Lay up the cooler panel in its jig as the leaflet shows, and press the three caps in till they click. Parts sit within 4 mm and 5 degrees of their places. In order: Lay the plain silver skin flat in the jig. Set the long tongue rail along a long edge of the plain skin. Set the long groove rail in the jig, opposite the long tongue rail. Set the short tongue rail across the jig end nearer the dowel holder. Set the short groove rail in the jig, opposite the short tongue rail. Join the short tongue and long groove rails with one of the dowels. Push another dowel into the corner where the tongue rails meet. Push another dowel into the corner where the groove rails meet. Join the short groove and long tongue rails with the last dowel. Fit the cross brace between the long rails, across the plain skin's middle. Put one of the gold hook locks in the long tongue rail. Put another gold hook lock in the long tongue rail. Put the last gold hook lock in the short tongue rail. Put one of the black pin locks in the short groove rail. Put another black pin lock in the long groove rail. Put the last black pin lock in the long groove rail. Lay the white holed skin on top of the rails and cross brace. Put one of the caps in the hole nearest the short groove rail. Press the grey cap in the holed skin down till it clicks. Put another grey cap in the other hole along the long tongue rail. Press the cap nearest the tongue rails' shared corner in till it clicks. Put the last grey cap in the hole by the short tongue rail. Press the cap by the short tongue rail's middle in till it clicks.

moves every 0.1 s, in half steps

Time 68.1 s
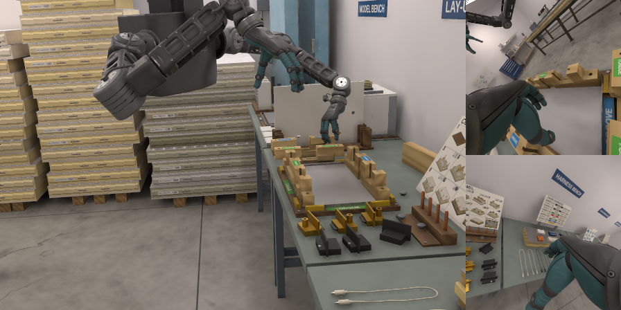C517 R528545524500600500580500440096t515488623i521606624m504606625r487607622e433545528 L593628693509598483562508578054t515487624i524419625m506419625r490460566e551534767

L447502574510448513500e501348493
L456500578511448510500e481396502
L462500567508456509500e466446517
L464500553506464508500e457474527
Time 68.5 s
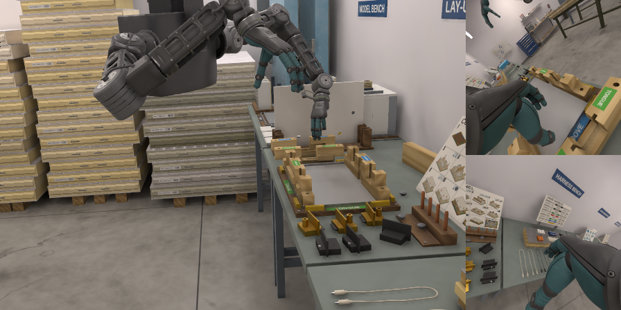C517 R528545524500600500580500440096t515488623i521606624m504606625r487607622e433546528 L583628708505600493529505596054t515488624i524419625m506419625r490460566e548511768

L465504548508468508500e459486527
L465520548508468508500e460500528
L469534544506470508500e469514524
L479536527504482505500
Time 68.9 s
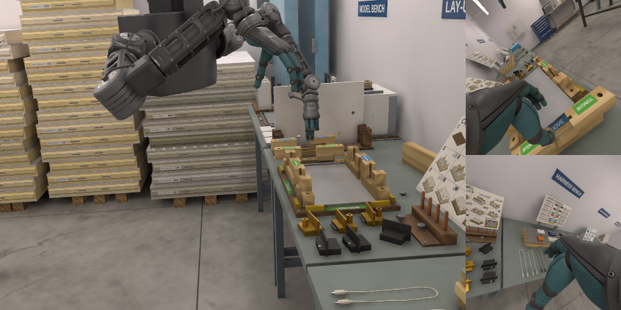C517 R528545524500600500580500440096t515488623i521606624m504606625r487607622e433545528 L576631719500600499505501600054t515488624i524419625m506419625r490460566e540510774

L493530510
L501520502
L500512500500500500500
L498506501e497510503
